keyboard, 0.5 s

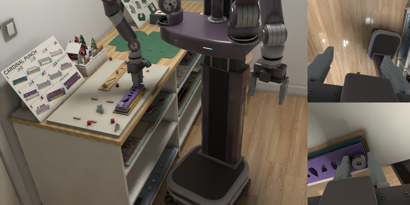R -155 978 1629, 0 100 -1, 51 0 86, 34. L 334 708 1037, 0 100 0, -80 0 60, 94. Base. Camera 1048, -4 56 83, 100 7 0

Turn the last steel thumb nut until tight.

R> q59
